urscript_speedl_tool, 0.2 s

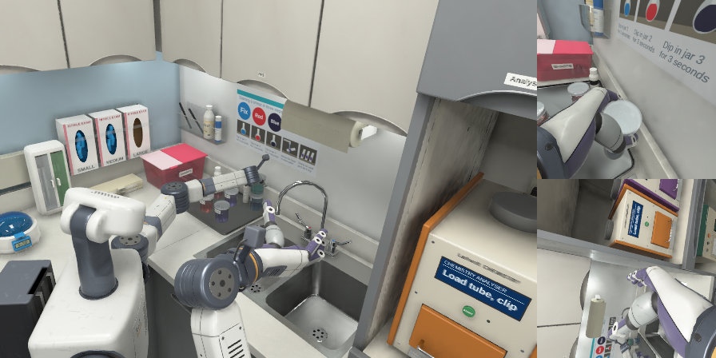R 79 392 594, 19 -16 97, 90 43 -10, 96, tips 15 -12 123, 21 106 124, 4 106 125, -13 107 122, -28 104 102. L 30 836 1575, 54 69 48, 64 4 -77, 42, tips 14 -17 123, 21 -71 124, 4 -77 125, -13 -79 121, -28 -74 109. Base. Camera 1893, 4 46 89, 100 -8 0

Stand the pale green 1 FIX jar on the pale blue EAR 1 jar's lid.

speedl(in_tool([0.000, 0.000, 0.000, 0.00, 0.00, 0.00]), a=5) # right
rq_move(0) # right
set_thumb([0.000, 0.000, 0.000]) # right
set_index([0.000, 0.000, 0.000]) # right
set_middle([0.000, 0.000, 0.000]) # right
set_ring([0.000, 0.000, 0.000]) # right
set_little([0.000, 0.000, 0.000]) # right
speedl(in_tool([-0.024, 0.003, 0.031, 0.00, 0.00, 0.00]), a=5) # left
rq_move(183) # left
set_thumb([0.000, 0.000, 0.000]) # left
set_index([0.000, 0.000, 0.000]) # left
set_middle([0.000, 0.000, 0.000]) # left
set_ring([0.000, 0.000, 0.000]) # left
set_little([0.000, 0.000, 0.000]) # left
set_base([0.000, 0.000, 0.00])
